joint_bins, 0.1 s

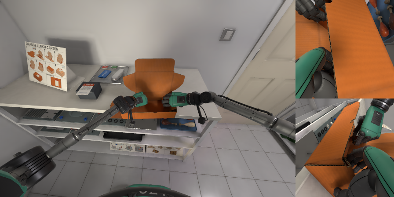R joints 55 52 -73 96 94 -30 -81, 531 -109 952, 59 12 -80, -9 99 8, 52, tips 15 19 124, 21 87 125, 4 85 125, -12 83 121, -28 83 109. L joints 28 31 -46 101 16 -46 -26, 552 86 934, 63 26 -73, -42 91 -3, 0, tips 17 -40 106, 19 -54 108, 6 -46 61, -10 -43 56, -22 -42 51. Torso joints 365. Base. Head 3 43. Camera 91 6 1426, 71 4 -70, 6 -100 0

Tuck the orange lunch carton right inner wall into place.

130 125 126 124 122 127 133 132 128 128 128 128 128 128 128 128 128 128 128 128 128 128 128 128 128 128 128 128 128 128 0 128 128 128 128 128 128 128 128 128 128 128 128 128 128 128 128 128 128 128 128 128
